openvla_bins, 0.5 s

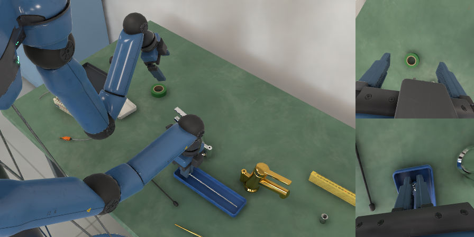R 29 168 1283, -4 64 77, 65 -57 51, 11. L -52 -186 1394, 34 43 84, -12 90 -42, 94. Camera 1072, -3 -68 -73

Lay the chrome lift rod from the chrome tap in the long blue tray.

128 129 129 128 128 128 77 128 128 128 128 128 128 255
